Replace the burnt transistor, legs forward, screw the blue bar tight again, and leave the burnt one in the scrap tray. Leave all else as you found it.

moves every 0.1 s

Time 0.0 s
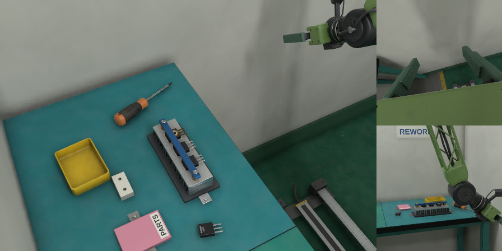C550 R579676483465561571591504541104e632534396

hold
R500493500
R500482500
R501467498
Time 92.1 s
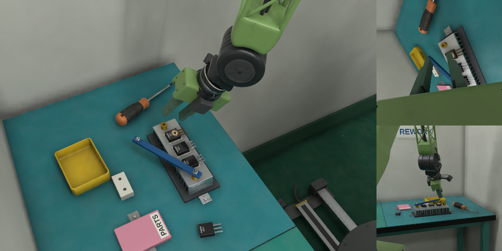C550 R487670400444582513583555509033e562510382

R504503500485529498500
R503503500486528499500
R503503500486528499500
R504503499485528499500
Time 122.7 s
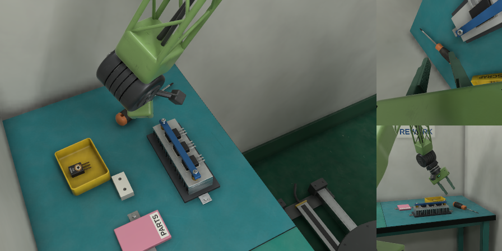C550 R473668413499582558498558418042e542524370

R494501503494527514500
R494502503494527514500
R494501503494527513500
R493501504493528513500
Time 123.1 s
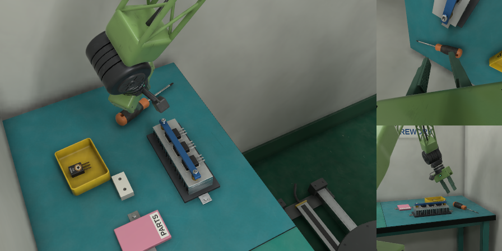C550 R470669414504587549453545424042e542526374

R493501503493528513500
R494501503494528512500
R493502503494529511500
R493502503493529511500
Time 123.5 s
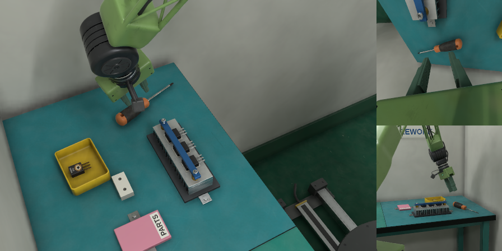C550 R467669416506592538418526449042e541527379

R492501503493529511500
R492500502493529510500
R492501503493529509500
R493501503493529508500
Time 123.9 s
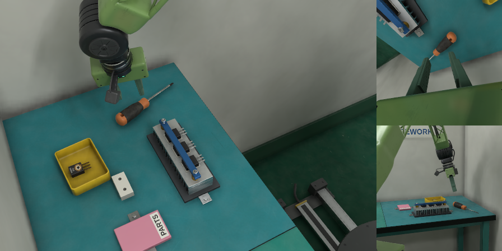C550 R464670417506597525401509489042e541528384

R492501502493529508500
R493501502493530507500
R494502502493530506500
R493503501492530506500
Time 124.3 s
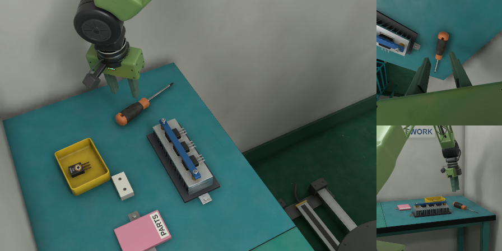C550 R460670418504599512406500533042e540530389

R494504501492529505500
R495506502493524504500
R494509502495518503500
R495516503497510501500
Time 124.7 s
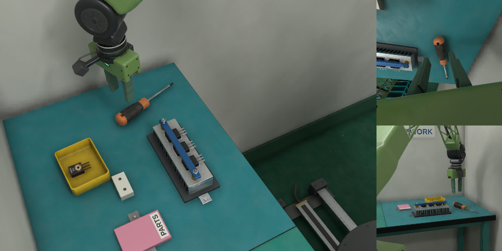C550 R458673418500600501424499565042e539532394

R496524502
R498525501
R500520500
R500510500
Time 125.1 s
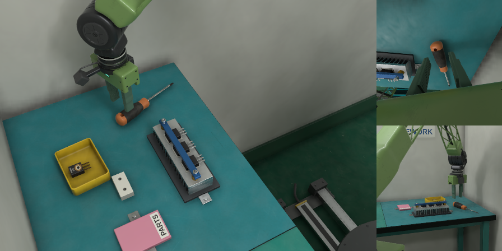C550 R457683419500600500426500567042e535538396

R500504500
hold
hold
R504507501
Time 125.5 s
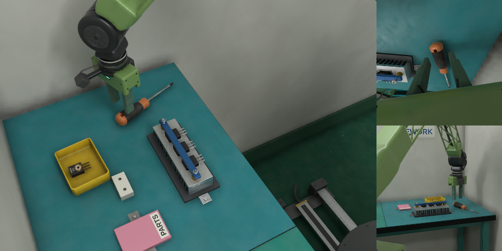C550 R457684419500600500426500567042e534538396

R508515502500499500500
R506522502
R502524501
R500521500
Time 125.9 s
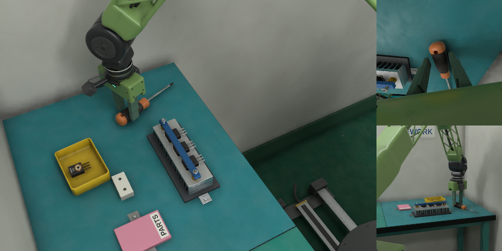C550 R459692420500600500426500567042e532542398

R500517500
R500509500
R500503500500500500460
R500500500500500500460
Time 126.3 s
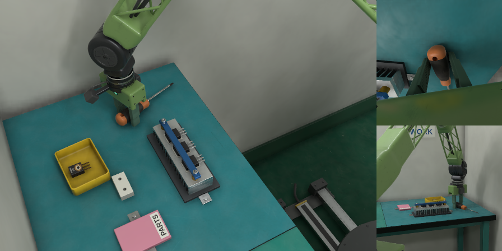C550 R459697420500600500426500567040e530545398

hold
hold
hold
hold
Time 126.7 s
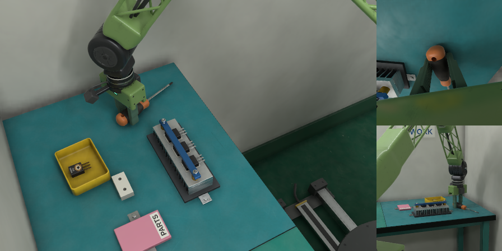C550 R459697420500600500426500567033e530545398

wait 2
R500499500
R500496500
R500493500
R500489500
R500486500
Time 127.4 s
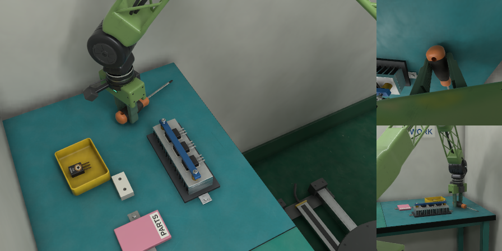C550 R459694420500600500426500567033e531543398

R500486500
R500488500
R500493500
hold
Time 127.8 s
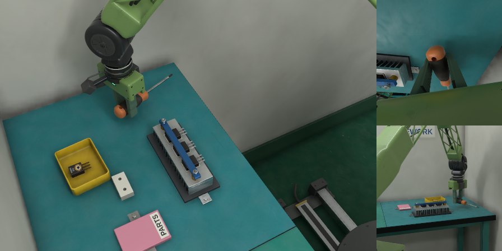C550 R459689420500600500426500567033e533540397

hold
R500489500
R500478500501498500500
R502475500502491498500
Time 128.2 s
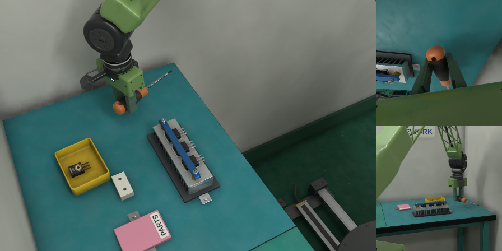C550 R459684420500600500425500566033e535537396

R503481500504482495500
R503486501506475493500
R504489501507472492500
R504492501507471490500
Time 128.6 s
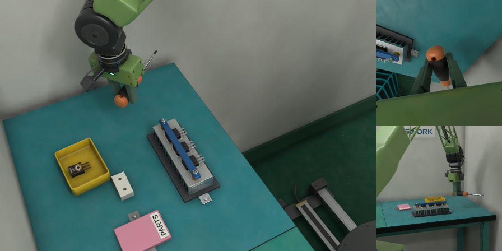C550 R461678420508599509407504537033e536535392

R503492501507471489500
R503492502507471488500
R504492502507472488500
R504492502507472487500
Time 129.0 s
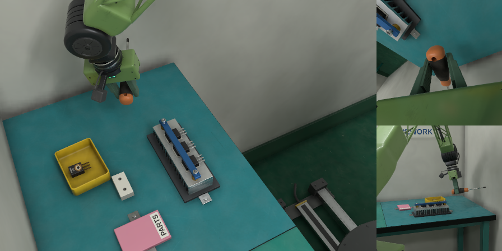C550 R462674421517595525402519495033e534535387

R504491502507472486500
R503491502507473485500
R502490502507474484500
R502490503507474483500
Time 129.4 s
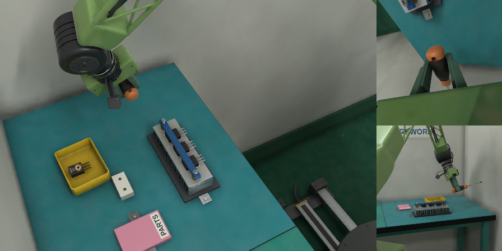C550 R463670422523587543419542459033e532536380

R502490502507475483500
R503490502507476482500
R502490502508476481500
R502490502508476480500
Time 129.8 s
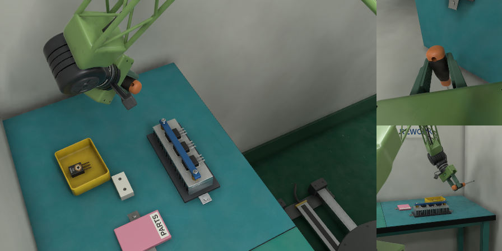C550 R464666423526575561453565440033e530538374

R502489502508477479500
R501488501508478478500
R501489501509479478500
R501489502509480478500
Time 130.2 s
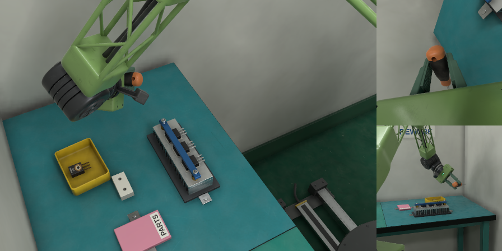C550 R465661424524558578499580441033e528540368

R500488501509481477500
R500487501510482476500
R500488501511483476500
R500488500511483475500
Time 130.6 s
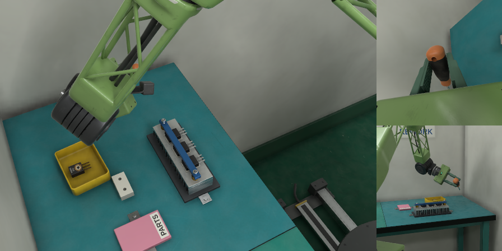C550 R465655424518538591543580458033e526542364

R500488499511484475500
R499487500511485475500
R499488500512486474500
R499488499513487474500
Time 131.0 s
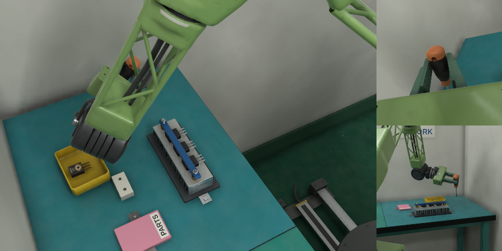C550 R465650424506517598578561485033e525543361

R498488498513487475500
R498489498514488475500
R498490498515489474500
R498493498515490475500
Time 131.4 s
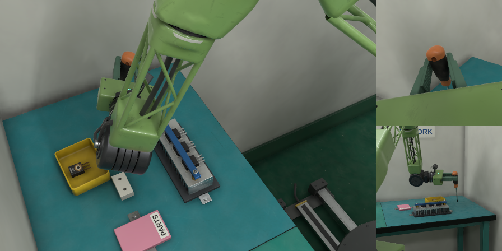C550 R464645423490496599596526510033e523545360

R498495498514492478500
R499504499509495485500
R500513499505497492500
R501516499
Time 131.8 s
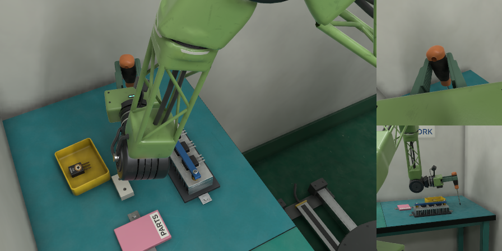C550 R463647422479485597598500521033e520549361

R500517498
R502514490498500500500
R504511481497500500500
R504510480493500500500
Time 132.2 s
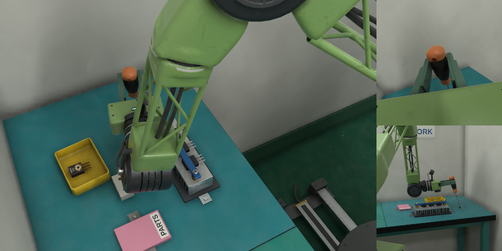C550 R465652418479486597598499521033e518553357

R503510483489500499500
R503510486486500499500
R502510486485500498500
R502510486484500498500
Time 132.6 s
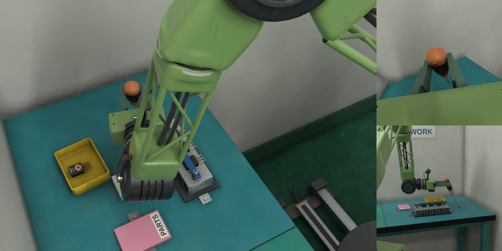C550 R466656412479501598598499521033e522548352

R502510487483499498500
R502511488482499497500
R502510488482500497500
R502510488481500497500
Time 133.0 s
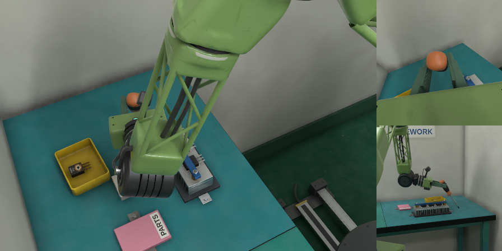C550 R467660406480524595598499521033e528540349

R502510488481500497500
R502509489482500497500
R502509489483500497500
R502508489483499497500
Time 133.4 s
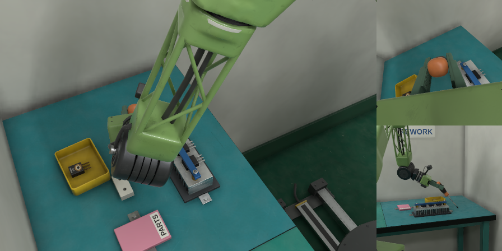C550 R468664401482548586598500521032e535532351

R503508489484499497500
R502509489485500497500
R502509490486500497500
R502508490487500497500
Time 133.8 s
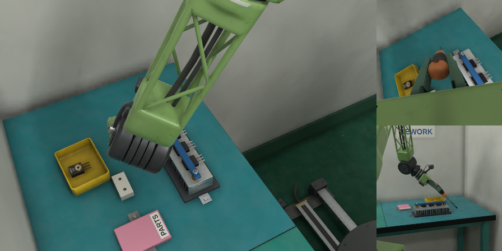C550 R469667397483564575598500521032e539527352

R502508491489500497500
R501505494
hold
R500502499
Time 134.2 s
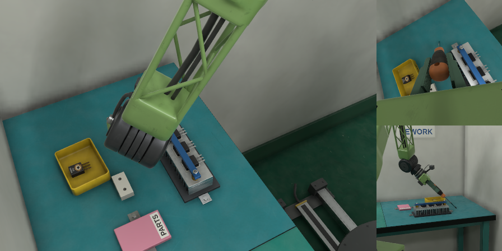C550 R469669395485570570598500521031e540526353

hold
R500500499
R500490500497500500500
R501477500
R502461500
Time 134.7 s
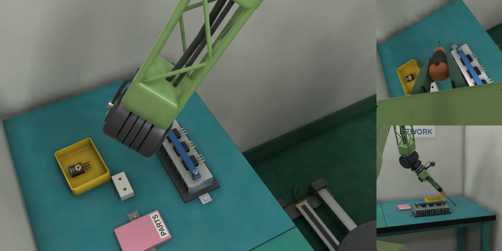C550 R470662394485572568598500521031e544523354

R502453499500499499500
R508457501496494496500
R513469504490489493500
R514479507487486492500
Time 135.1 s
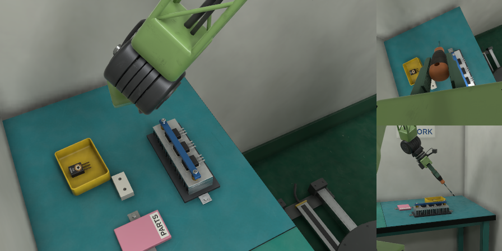C550 R474646395483579558594496533031e559510357

R512485507487486492500
R511489507488486492500
R510492507488487492500
R509493506488488492500
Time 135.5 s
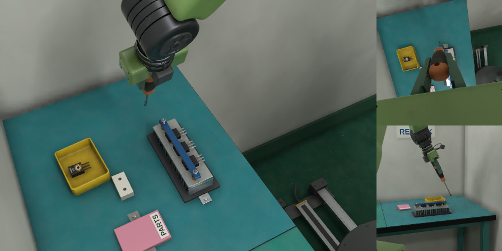C550 R478641398484591539585493552031e570503365

R507494506489488492500
R507495506490488493500
R506496506490488493500
R505495506489488493500
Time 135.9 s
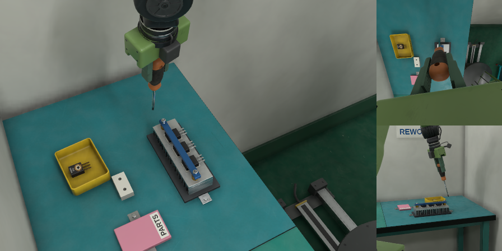C550 R481639401489597522573494568031e573501372

R504496506488487492500
R504498506487486491500
R503500506488487492500
R502504504491490494500
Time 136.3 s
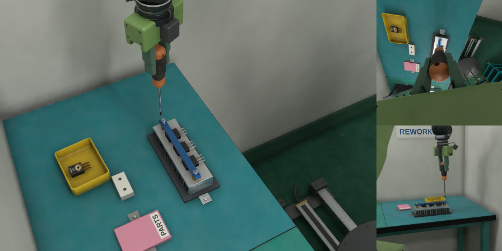C550 R483638403498600503559499581031e572503380

R502507502495494497500
hold
hold
R500500500
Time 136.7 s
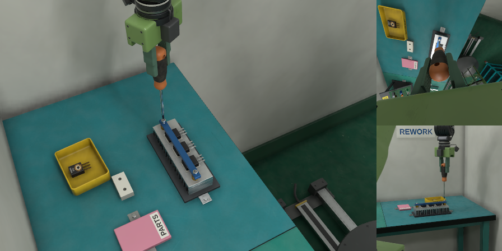C550 R483640404500600500556501583031e570504382

hold
hold
hold
R500502500
R499505500
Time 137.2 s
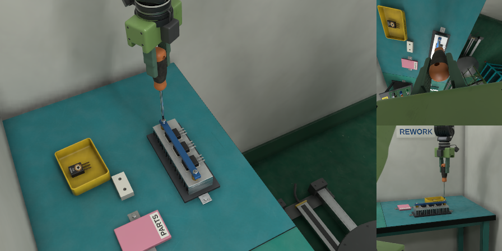C550 R483641404500600500556500583031e570504382

R499506500
R500505500500503499500
R500504500500517500500
R500504500500532500500
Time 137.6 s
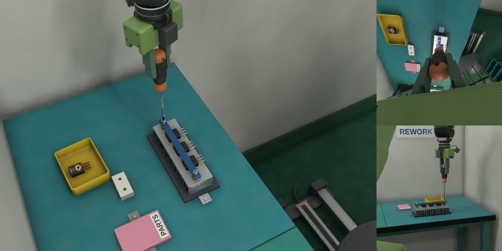C550 R483642404500600500569500572031e569505382

R501504500500539500500
R501504501500541500500
R501504501500541500500
R501504500500541500500
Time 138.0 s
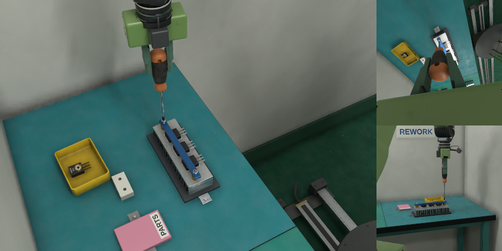C550 R483642404500600500598500519031e569505382

R501504500500541500500
R501504500500541500500
R501505500500541500500
R501505500500541500500
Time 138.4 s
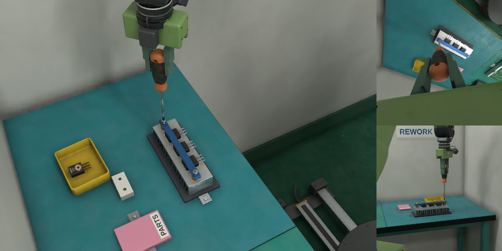C550 R483642404500600500591500459031e570505382

R501505500500541500500
R501505500500541500500
R501504499500541500500
R501504499500541500500
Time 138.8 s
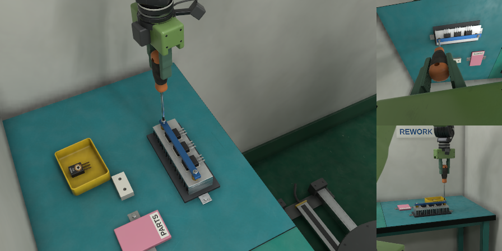C550 R484642404499600500551500414031e570505382

R500504499500541500500
R500504500500541499500
R500504499500541500500
R501504499500541500500
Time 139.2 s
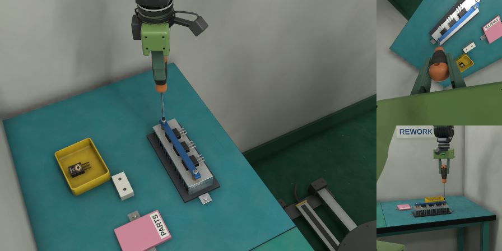C550 R484642403499600500492500400031e570504382

R500504499500541500500
R500504499500541499500
R500504499500541500500
R500504499500541500500
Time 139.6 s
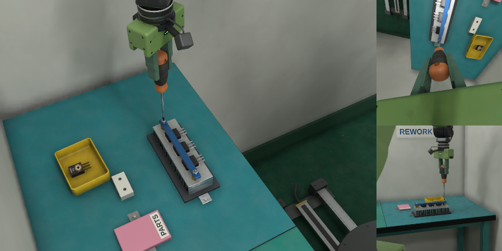C550 R484642403499600501436500423031e570504381

R500504500499541500500
R500504500499540500500
R500504499500540499500
R499504499500541499500
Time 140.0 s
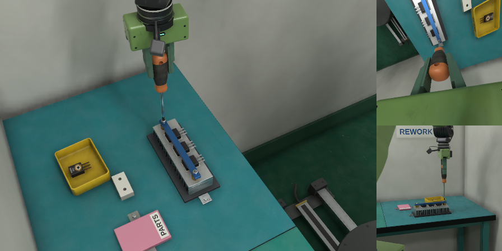C550 R483642403500600501404500474031e570505381

R499504499500541499500
R500504500499541500500
R500504499500541500500
R500504500500541500500
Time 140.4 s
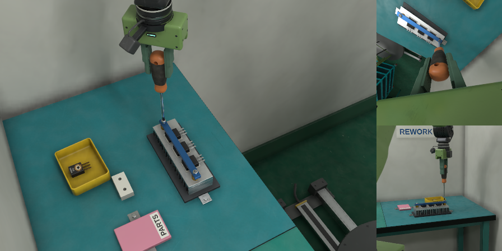C550 R483642403500600501406499534031e569505381

R499504500499541499500
R499504500499541500500
R499504500500541500500
R500504500500541500500
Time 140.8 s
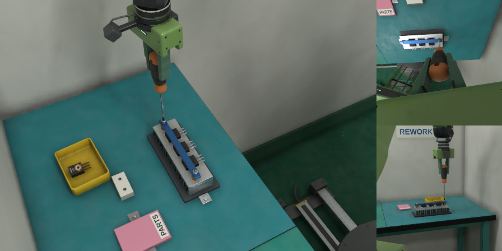C550 R483642403500600501443499582031e569505381

R500504500499541500500
R500504500499540500500
R499504500500530500500
R500504500500514500500
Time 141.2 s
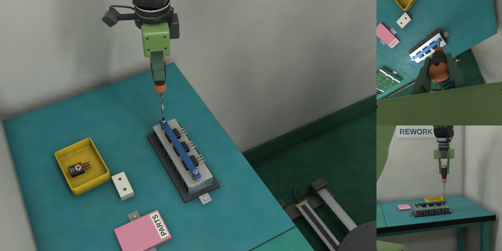C550 R483642403500600501489499599031e569505381

hold
hold
R499503500499499500500
R500499500499494500500
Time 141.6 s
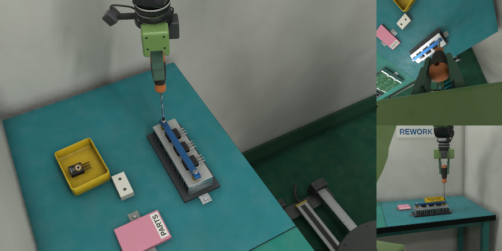C550 R483642403500600500488500599031e569505382

R500496499500488500500
R500495498500476500500
R500497499500466500500
R500500500500461500500
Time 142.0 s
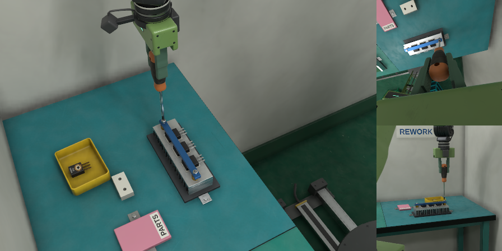C550 R483641403500600500450500587031e570505381

R501500499500460500500
R501500499500460500500
R501499500500460500500
R501500500500460500500
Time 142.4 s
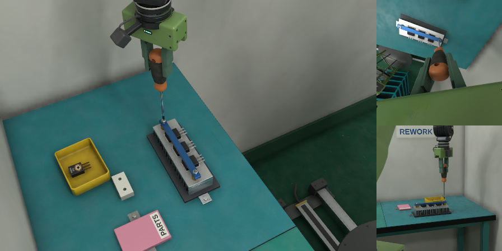C550 R483641403500600500409500542031e570504381

R501500500500460500500
R501500500500460500500
R501500500500460500500
R501500500500460499500
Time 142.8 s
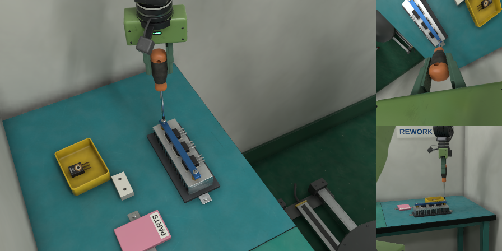C550 R483641403500600500402500483031e570504381

R501499500500460500500
R501500500500459500500
R501500501500459500500
R500500501500460500500
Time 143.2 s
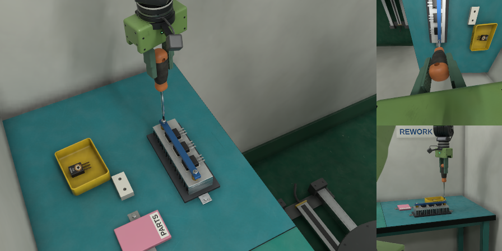C550 R484641403500600500430500429031e570504381

R501500501500460500500
R501500501500460500500
R500500501500460500500
R500499501500460500500
